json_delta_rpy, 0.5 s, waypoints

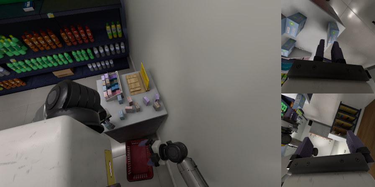R 210 72 241, -71 19 -68, 18 -88 -44, 94. L 2 342 134, 0 0 -100, -92 -39 0, 22. Base. Head 74 60. Camera 178 64 896, 13 48 -87, 96 -27 0

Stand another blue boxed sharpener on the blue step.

{"right": {"position": {"x": -0.3, "y": 0.0, "z": -0.1}}, "left": {"position": {"x": -0.5, "y": 0.3, "z": -32.7}, "rotation": {"roll": -0.2, "pitch": -0.5, "yaw": 0.0}, "grip": 0.20}, "base": {"forward": -0.2, "left": 0.0, "turn_left": 0.0}}
